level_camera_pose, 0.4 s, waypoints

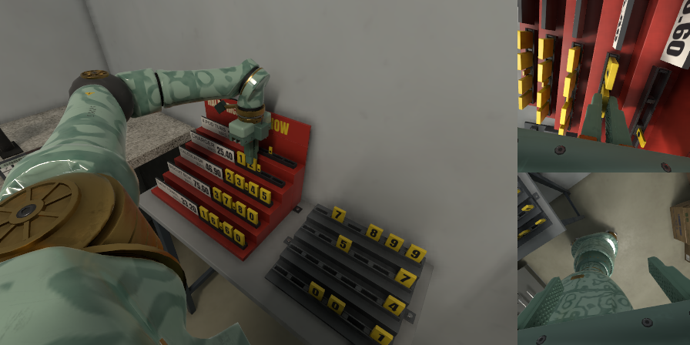R 286 125 -79, 0 100 0, 56 0 -83, 110. L -20 396 565, 0 100 0, 63 0 78, 7. Base. Head 56 38. Camera 552, 0 62 78, 100 0 0
R571531230500600500556500417110 L495599391500600500563500578007 B500500500 E500500

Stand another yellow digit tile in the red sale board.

L495599391499600500563500578022
